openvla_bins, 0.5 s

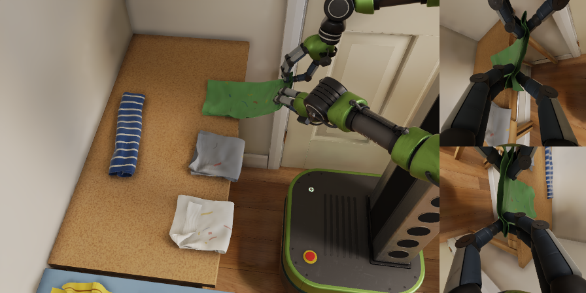R 181 -197 1175, -73 56 39, -67 -49 -55, 0, tips 0 -19 143, 12 -6 143, -12 -6 143. L 166 -124 1126, -48 -27 83, 67 50 55, 0, tips 0 8 146, 12 -5 148, -12 -5 148. Base. Camera 1697, -3 -57 -82

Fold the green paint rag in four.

111 119 120 125 142 119 0 128 128 128 128 128 128 128 128 128 111 119 121 125 142 119 0 128 128 128 128 128 128 128 128 128 128 128 128
